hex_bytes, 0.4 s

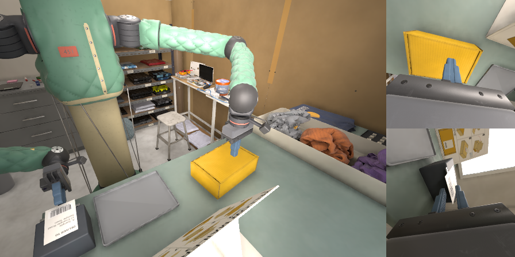R -406 481 353, 54 17 -82, 10 -98 -14, 24. L 150 407 511, 0 100 0, -77 0 -64, 0. Base. Camera 560, 0 51 86, 100 0 0

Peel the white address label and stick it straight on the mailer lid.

80280D8337F87FD810C8E800800800800800800FFF800800800
